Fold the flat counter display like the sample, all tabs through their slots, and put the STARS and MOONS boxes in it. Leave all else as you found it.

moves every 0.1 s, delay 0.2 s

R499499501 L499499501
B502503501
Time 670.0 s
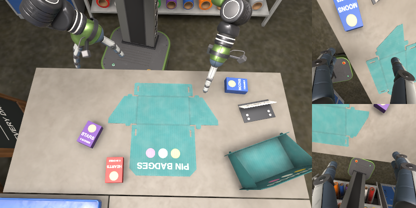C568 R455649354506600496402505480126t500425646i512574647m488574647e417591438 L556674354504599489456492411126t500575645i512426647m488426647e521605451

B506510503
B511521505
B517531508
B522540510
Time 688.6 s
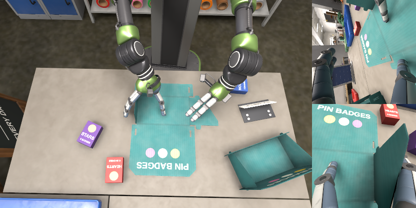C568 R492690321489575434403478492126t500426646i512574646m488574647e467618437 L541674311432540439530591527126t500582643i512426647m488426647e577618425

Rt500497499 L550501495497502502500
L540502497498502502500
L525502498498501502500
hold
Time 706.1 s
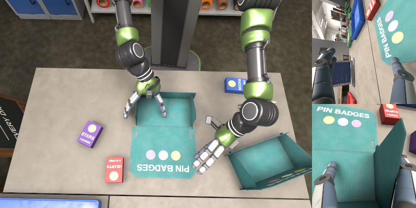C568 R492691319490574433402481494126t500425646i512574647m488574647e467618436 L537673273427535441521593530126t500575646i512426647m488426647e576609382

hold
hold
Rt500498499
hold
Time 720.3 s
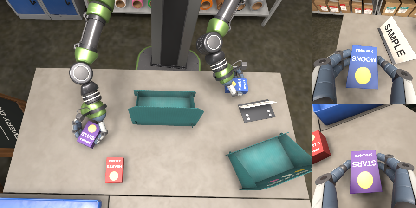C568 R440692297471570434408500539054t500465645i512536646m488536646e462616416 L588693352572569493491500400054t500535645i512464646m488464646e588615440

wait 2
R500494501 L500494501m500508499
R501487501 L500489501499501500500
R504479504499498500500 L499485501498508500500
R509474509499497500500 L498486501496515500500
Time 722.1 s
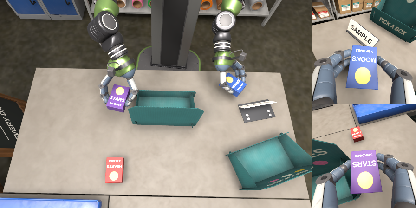C568 R472664324484568429403501522053t500465645i512535646m488535646e469616453 L579683347550563441431487428053t500535645i512465646m488465646e595607460

R567512500500491499500 L485489491500518499500
R566520494501492499500 L484488489501519498500
R562525489501493499500 L484487487502520498500
R558527487501493500500 L484486487503520497500
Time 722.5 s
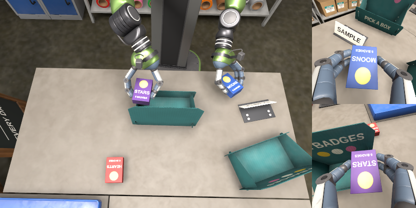C568 R496664327492568428401501512053t500465645i512535646m488535646e462616452 L574680344535562429416487447053t500535645i512465646m488465646e589606465

R547527486501494501500 L482483485504521497500
R535526487501495501500 L481480483505522496500
R521519491 L480478481505523496500
L480477480506523496500
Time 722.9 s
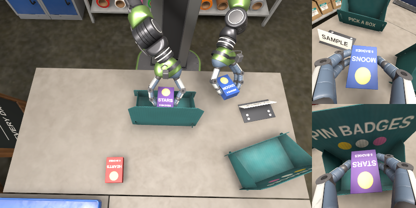C568 R513672324496569428400501506053t500465645i512535646m488535646e463617443 L569676339522563425407490464053t500535645i512465646m488465646e583607465

L480476480506523496500
R500500501500499500500 L482477482506522495500
L487483488505516496500
hold
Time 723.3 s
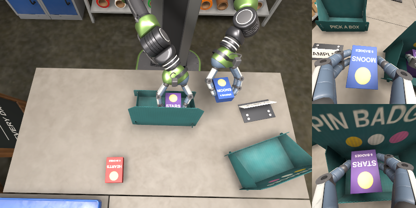C568 R518677321498570428400500503053t500465645i512535646m488535646e466618437 L561668332504567426400497492053t500535645i512465646m488465646e578610457

L497496498
hold
hold
hold
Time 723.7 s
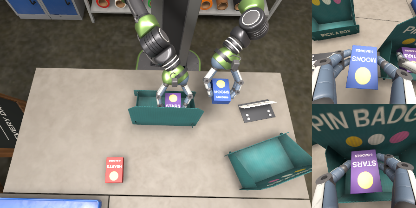C568 R518677321498570428400500502053t500465645i512535646m488535646e466618438 L558665329499570428400500502053t500535645i512465646m488465646e577612454

hold
R499515500
R499530500
R499538500
R499536501
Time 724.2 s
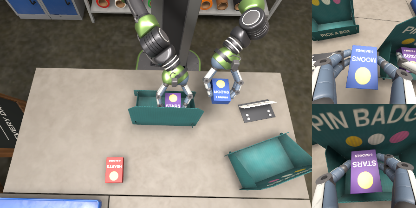C568 R518678321498570428400500502053t500465645i512535646m488535646e466618437 L558664329498570428400500503053t500535645i512465646m488465646e577612454

R499527501
R500518501t500506499i500495499m500494499
R500509501t500502500i500498500m500498500
Rt500499500i500501500m500501500
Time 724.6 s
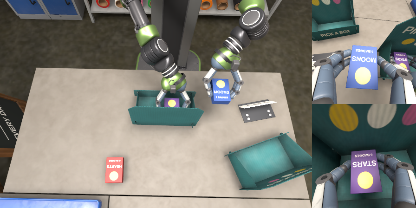C568 R518690321498570428400500503053t500465645i512535646m488535646e468618433 L558665329498570428400500502053t500535645i512465646m488465646e577612454

Rt500498500i500502500m500502500
Rt500497500i500504500m500504500
Rt500496500i500504500m500504500
Ri500503500
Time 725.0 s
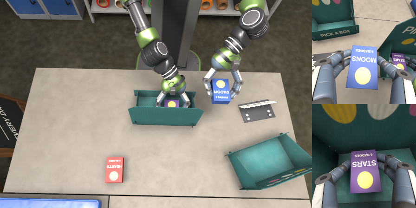C568 R518692321498570428400500503058t500463645i512538646m488537646e468618433 L558665329498570428400500502053t500535645i512465646m488465646e577612454

Rt500497500m500501500
R500499502501499499500
R500498505504496494500
R500495509507492489500
R502493511510489484500
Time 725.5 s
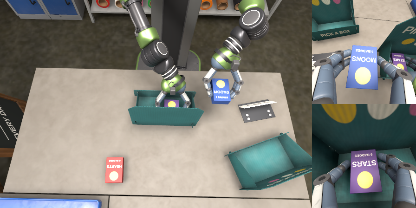C568 R518692321499570429400501502064t500459645i512540646m488540646e468618433 L558665329498570428400500502053t500535645i512465646m488465646e577612454

R503492512511488482500
R505491511512487481500m500501500
R507491508512487481500
R508491505512487482500
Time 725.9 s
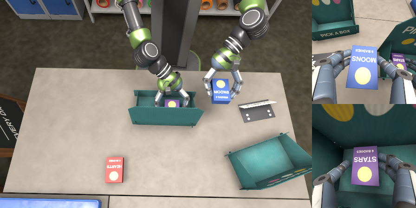C568 R519690325519576438402518491065t500459645i512540646m488540646e467618434 L558664329498570428400500503053t500535645i512465646m488465646e577612454

R509492503512487482500
R509492501512487482500
R509492500511488482500
R504487500508491487500
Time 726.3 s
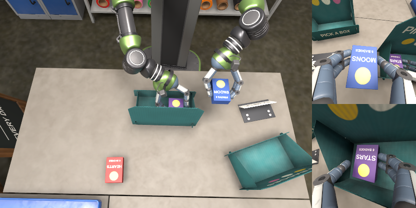C568 R522688326541577451409537482065t500459645i512541646m488541646e468618429 L558665329498570428400500502053t500535645i512465646m488465646e577612454

R497481501504495494500t500496500i500504500m500504500
R487473503498500501500t500487500i500512500m500512500
R478468506494504507500t500483500i500517500m500516500
R466465509490506510500m500513500
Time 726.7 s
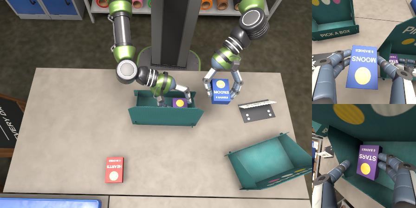C568 R523683326557574464418553477069t500457645i512542647m488543646e468617423 L558665329498570428400500503053t500535645i512465646m488465646e577612454

R455463510489507513500 L499499502
R446465510488508514500t500497500 L491498501
R441467509488508514500 L480498501
R437475506488509514500 L467497501500501501500
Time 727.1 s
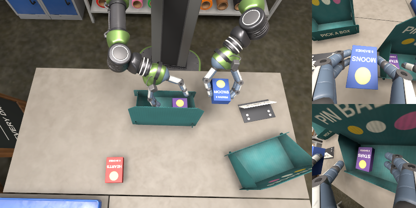C568 R512672329546575453411540478098t500442645i512557647m488557647e467618437 L558664330498570428400500502053t500535645i512465646m488465646e578612454

R434482502489509514500 L458496501
R433490498489509515500 L449496501
R432495495489508515500 L442497500500501501500
R435498493490508514500 L438502499
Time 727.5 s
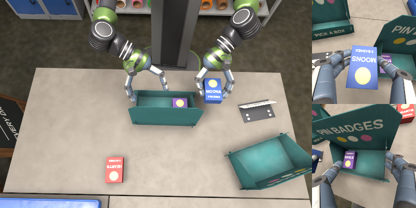C568 R491664330529574440404523482100t500441645i512558647m488557647e469617446 L547664330498570428400500503053t500535645i512465646m488465646e585612452

R439499493490507513500 L437508496500502501500
R449500494492507511500 L438514493
R459500496494505509500 L440519491
R474499498 L444522489500500501500
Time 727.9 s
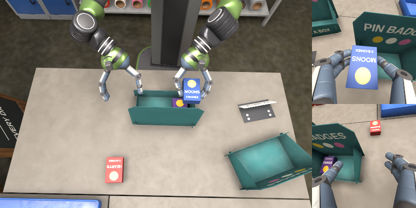C568 R469663328513570429401507489100t500441645i512558647m488557647e472617447 L528665329497570428400499504053t500535645i512465646m488465646e589615441

R486499499498502503500 L448522487
L458521486500499500500
L468519486500499499500
L481514491
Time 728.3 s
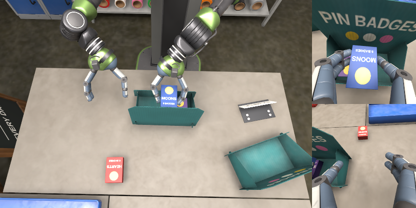C568 R461663327506567426400501492100t500441645i512558647m488557647e472617446 L511671325496570428400499504053t500535645i512465646m488465646e585617430

hold
L497502499
hold
hold
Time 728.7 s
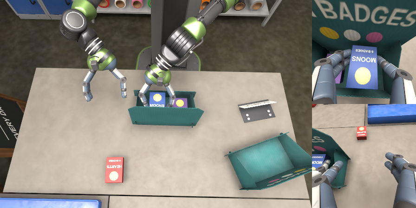C568 R460663327506567426400500493100t500441645i512558647m488557647e473617446 L503677321498570428400500503053t500535645i512465646m488465646e579618423

hold
L502515501499499500500
L502530501
L502538501
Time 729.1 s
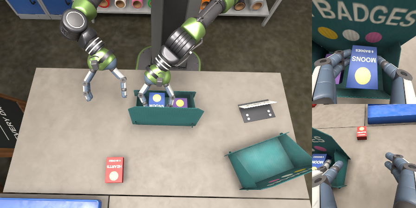C568 R460663327505567426400500493100t500441645i512558647m488557647e473617446 L503678321498570428400500503053t500535645i512465646m488465646e578618422

L501535501
L501527501
L501518501t500494499i500506499m500506499
L501509501t500498500i500502500m500502500
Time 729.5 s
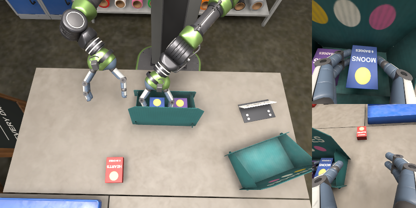C568 R460663327505567426400500493100t500441645i512558647m488557647e473617446 L503690321498569428400500502053t500535645i512465646m488465646e576618420

Lt500501500i500499500m500499500
Lt500502500i500498500m500498500
Lt500503500i500496500m500496500
Lt500504500i500496500m500496500
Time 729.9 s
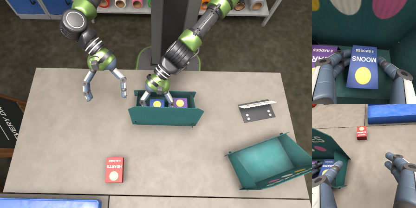C568 R460663327505567426400500493100t500441645i512558647m488557647e473617446 L503692321498569428400500502056t500537645i512463646m488464646e575618419

Li500497500m500496500
Lt500502500m500496500
L500498501m500496500
L500492501m500496500
L501483501t500504500i500496500m500494500
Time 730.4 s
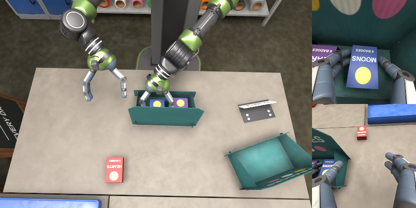C568 R460663327506567426400500493100t500441645i512558647m488557647e473617446 L503692321498569428400500502063t500540645i512460646m488460646e575618419

L505472503500501500500t500513500i500488500m500488500
L510463507499502501500t500518500i500483500m500484500
L519457516499503501500i500486500m500488500
L526454525498504501500m500493500
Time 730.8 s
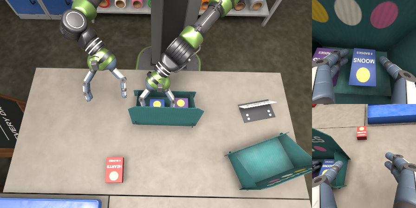C568 R460663327506567426400500493100t500441645i512558647m488557647e473617446 L504685322498569428400500503084t500551645i512450647m488449647e578618422

L531453532498504500500
L534454536498504500500
L532456537498504500500i500499500
L530460535498504500500
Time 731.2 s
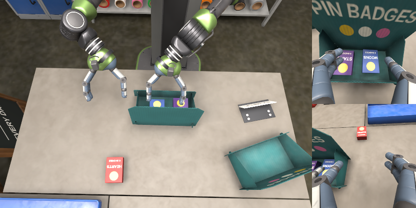C568 R460663327506567426400500493100t500441645i512558647m488557647e473617446 L513670331494568427400499508099t500559645i512443647m488442647e589616435

L525466530
L520473524499502499500
L512482515
L506491508
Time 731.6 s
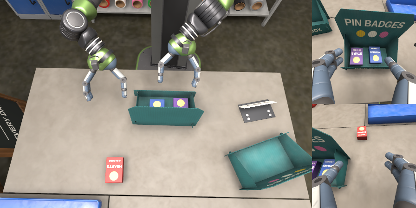C568 R460663327506567426400500493100t500441645i512558647m488557647e473617446 L522658341491567426401499511100t500559645i512442647m488442647e598612448

L502497503
hold
hold
hold
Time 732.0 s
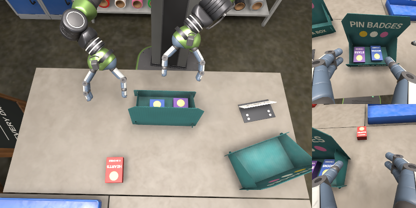C568 R460663327505567426400500493100t500441645i512558647m488557647e473617446 L524656343491567426401500512100t500559645i512442647m488442647e599611449

hold
hold
hold
hold
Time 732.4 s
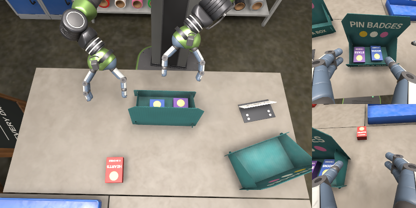C568 R460663327505567426400500493100t500441645i512558647m488557647e473617446 L524656343491567426401500512100t500559645i512442647m488442647e599611449

hold
hold
hold
hold
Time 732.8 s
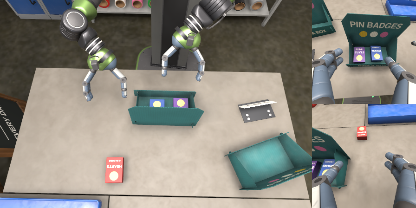C568 R460663327505567426400500493100t500441645i512558647m488557647e473617446 L524656343491567426401500512100t500559645i512442647m488442647e599611449

done
